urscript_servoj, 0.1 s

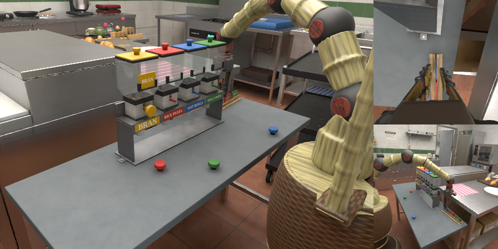R joints 23 39 21 61 0 59 -124, 709 -280 86, -1 1 -100, 98 19 -1, 24. Torso joints 110. Base. Camera -149 815 566, 64 -64 -43, -70 -72 3
servoj([0.3952, 0.6888, 0.3664, 1.0624, 0.0076, 1.0294, -2.1627])
rq_move(209)
set_torso([0.110])
set_base([0.000, 0.000, 0.0000])

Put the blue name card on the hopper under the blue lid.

servoj([0.3920, 0.6881, 0.3658, 1.0623, 0.0076, 1.0309, -2.1593])
set_base([0.000, 0.000, 0.0001])
